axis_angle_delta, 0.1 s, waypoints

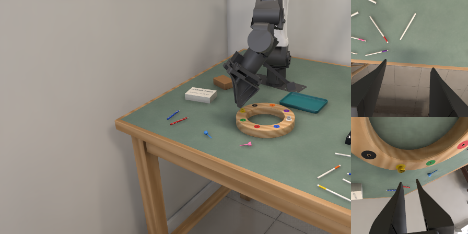R 340 -235 60, 51 -34 -79, 62 78 6, 23. L 398 297 127, 3 -2 -100, 3 100 -2, 75. Camera 1073 344 535, -57 -67 -48, -73 68 -9

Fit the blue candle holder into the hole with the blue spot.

right position: 3.5 -1.0 0.0; rotation: 0.56 0.50 -0.67 26.1; gripper: 2.3
left position: 0.0 0.0 0.0
